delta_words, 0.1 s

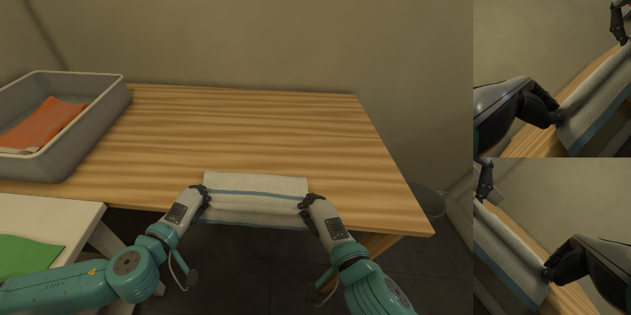R 165 455 265, -11 74 66, -12 -67 73, 2, tips 18 35 124, 21 53 126, 6 51 125. L -80 455 291, 24 74 63, -27 67 -69, 2, tips 18 -33 125, 22 -51 126, 7 -50 126. Base. Head 6 46. Camera 495, 0 72 70, 100 0 0

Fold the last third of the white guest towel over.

R left 1 down 9 near 11 tipaway 2 close 2t501530487i498479490m500489494 L left 2 down 9 near 11 tipaway 1 cw 1 tipright 1 close 2t500470487i496522489m498512493 B500500500 E500500
